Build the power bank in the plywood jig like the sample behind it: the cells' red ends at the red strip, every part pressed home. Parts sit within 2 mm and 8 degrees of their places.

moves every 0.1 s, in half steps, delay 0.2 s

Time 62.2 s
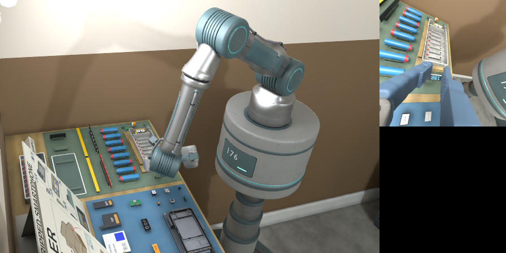C533 R504721539498565576596479520024e532590519

R471498588467494496500
R471500586467494496500
R471502586467496496500
R471504586466498498500
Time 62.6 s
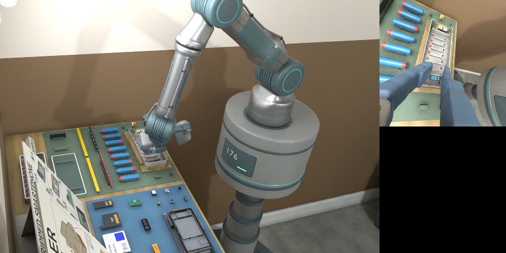C533 R497722558498582557594482529024e527578541

R471504586466498498500
R473506584468498499500
R473508580468498499500
R479506567472498499500
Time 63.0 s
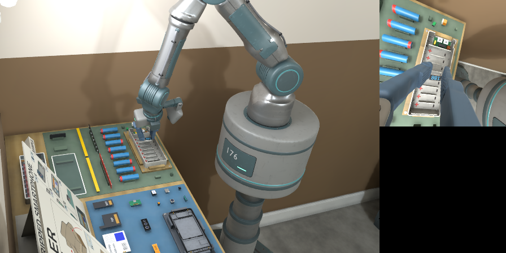C533 R491723574500593537593487534024e525574559

R483504551480500501500
R488502534487500501500
R493502523491500501500
R497504512
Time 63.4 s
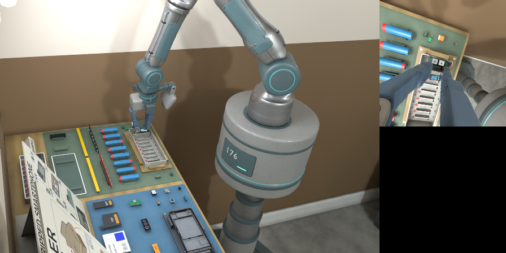C533 R486725589500599517593494537024e523573577

R503506503
R504504500
hold
R502498501
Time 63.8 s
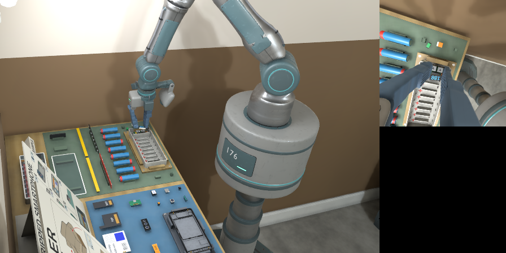C533 R485727592500599513593495537024e522575581

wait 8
R503496497
hold
hold
R504498501
